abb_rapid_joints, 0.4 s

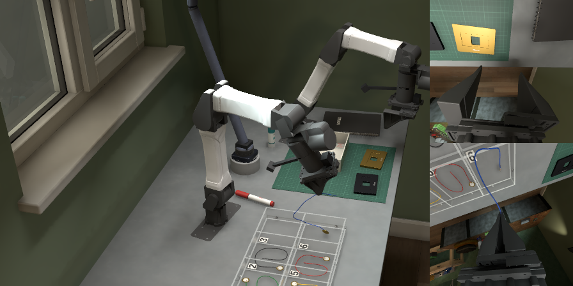R joints -4 -3 95 63 72 -10, 379 -277 184, 42 28 -86, -22 95 21, 1. L joints 1 26 73 82 91 2, 397 296 122, -2 2 -100, -3 100 2, 75. Camera 967 -1712 1253, -46 73 -50, 86 50 -6
T_ROB_R: MoveAbsJ [-4.2,-2.5,95.0,62.6,71.7,-10.2], vmax, fine, tool0;
T_ROB_R: g_MoveTo 1.2;
T_ROB_L: MoveAbsJ [0.9,25.6,73.2,82.3,91.0,2.4], vmax, fine, tool0;
T_ROB_L: g_MoveTo 75.0;

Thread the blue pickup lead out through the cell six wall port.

T_ROB_R: MoveAbsJ [-5.7,-0.6,111.5,48.5,67.2,-6.2], vmax, fine, tool0;
T_ROB_R: g_MoveTo 0.3;
